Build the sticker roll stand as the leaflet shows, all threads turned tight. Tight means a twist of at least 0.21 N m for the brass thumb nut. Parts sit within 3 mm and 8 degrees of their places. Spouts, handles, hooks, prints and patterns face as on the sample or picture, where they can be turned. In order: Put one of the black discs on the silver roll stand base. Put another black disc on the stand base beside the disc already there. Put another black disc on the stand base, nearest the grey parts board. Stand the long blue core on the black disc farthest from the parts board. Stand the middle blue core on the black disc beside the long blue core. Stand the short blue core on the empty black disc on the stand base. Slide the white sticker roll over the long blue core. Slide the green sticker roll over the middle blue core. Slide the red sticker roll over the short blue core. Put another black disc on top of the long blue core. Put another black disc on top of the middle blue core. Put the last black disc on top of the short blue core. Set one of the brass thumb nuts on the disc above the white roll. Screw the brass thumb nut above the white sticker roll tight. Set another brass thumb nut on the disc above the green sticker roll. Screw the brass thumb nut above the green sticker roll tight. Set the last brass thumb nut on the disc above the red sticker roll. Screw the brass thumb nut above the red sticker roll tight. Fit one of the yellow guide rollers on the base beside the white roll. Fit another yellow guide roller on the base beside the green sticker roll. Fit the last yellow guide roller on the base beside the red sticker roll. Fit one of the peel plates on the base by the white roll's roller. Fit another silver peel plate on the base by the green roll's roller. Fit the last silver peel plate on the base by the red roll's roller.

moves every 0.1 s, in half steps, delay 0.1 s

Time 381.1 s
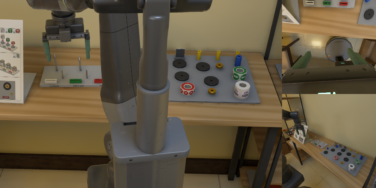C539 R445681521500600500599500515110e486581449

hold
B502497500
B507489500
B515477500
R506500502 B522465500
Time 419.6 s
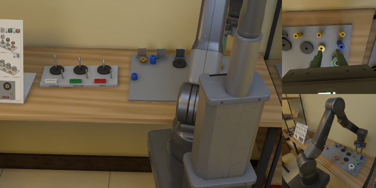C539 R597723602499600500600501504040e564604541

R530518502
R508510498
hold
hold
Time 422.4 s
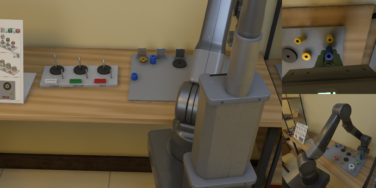C539 R602736602500600500600500503022e567611547

R500488498
R498470498
R498442498
R486418497
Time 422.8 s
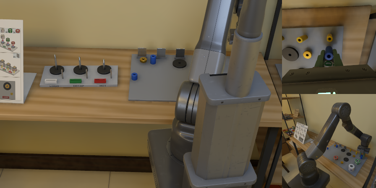C539 R602730602500600500600500503022e566607544

R462408494
R430418492
R398442490
R378470489
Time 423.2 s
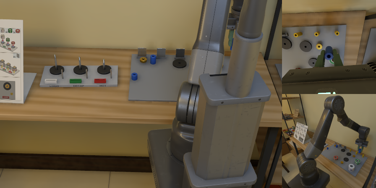C539 R589713601500600500600500503022e557598534

R368488488
R366496488
R366498488
R368498488
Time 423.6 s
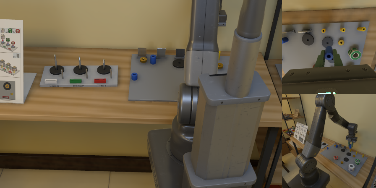C539 R561712599500600500600500503022e544594529

R369498486
R368498488
R368498488
R368500488
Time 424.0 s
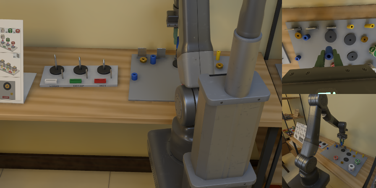C539 R533712596501600500600499503022e532593526

R366500488
R366498488
R368498488
R370498488
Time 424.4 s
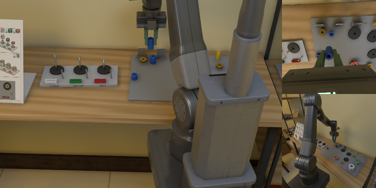C539 R504712594501600500600499503022e520594524

R368498488
R368498488
R370500488
R370500488
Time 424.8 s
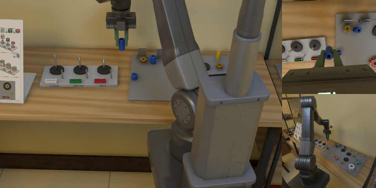C539 R476712592501600500600499503022e507598524

R370498488
R368498488
R370498488
R370498488
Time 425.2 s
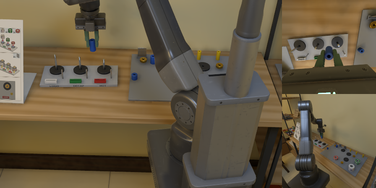C539 R448712590501600500600499503022e493605524

R372498488
R384498489
R402498490
R430498494
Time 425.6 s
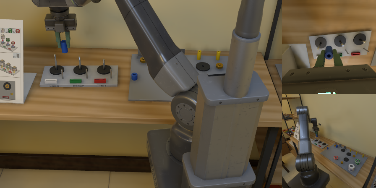C539 R423712588500600500600499503022e479615524

R462498496500498500500
R484498497
hold
hold
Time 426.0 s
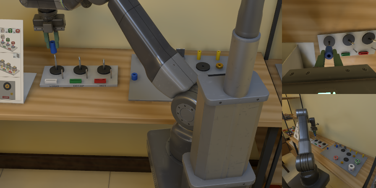C539 R417712587501600500600499504022e476619524

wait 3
R506496500
R508496500
hold
hold
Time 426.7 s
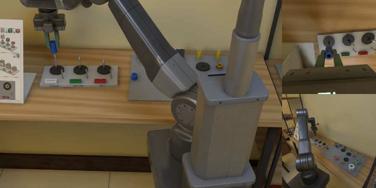C539 R418712587501600500600499504022e476618524

R502500498
R502510496
R502520496500500502500
R500524498
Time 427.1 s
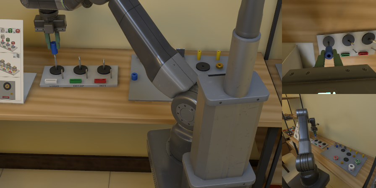C539 R418714587500600500600500504022e476619524

R502528500
R502542498
R502552498
R504558498
